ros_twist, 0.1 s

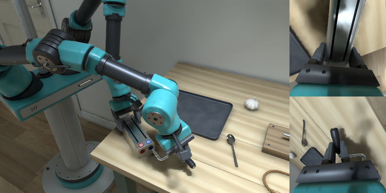R 871 23 862, 29 22 -93, -30 -90 -30, 17. L 616 22 839, 33 -11 -94, -31 -95 0, 65. Camera 1165 -392 1455, -59 55 -59, 71 70 -7

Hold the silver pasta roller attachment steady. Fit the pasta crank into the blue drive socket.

right_twist: {linear: {x: -0.013, y: 0.011, z: 0.004}, angular: {x: 0.00, y: 0.00, z: 0.00}}
right_gripper: {position: 0.000}
left_twist: {linear: {x: 0.000, y: 0.000, z: 0.000}, angular: {x: 0.00, y: 0.00, z: 0.00}}
left_gripper: {position: 0.055}
